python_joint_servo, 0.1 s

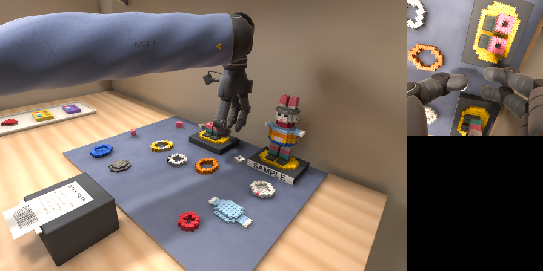R joints 33 1 12 64 -38 -97 16, 917 -288 80, 2 1 -100, 98 19 2, 20, tips 0 -22 158, 15 21 160, -15 19 159. Torso joints 926. Base. Camera 417 -638 356, 67 60 -43, 68 -74 2
arm.servo_j([0.574, 0.022, 0.202, 1.125, -0.663, -1.695, 0.280])
arm.gripper.move(0.020)
arm.move_thumb(0.000, -0.022, 0.158)
arm.move_index(0.015, 0.021, 0.160)
arm.move_middle(-0.015, 0.019, 0.159)
torso.move(0.926)
base.move(0.000, 0.000, 0.000)

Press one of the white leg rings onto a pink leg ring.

arm.servo_j([0.570, 0.056, 0.229, 1.085, -0.756, -1.676, 0.151])
arm.move_middle(-0.015, 0.020, 0.159)
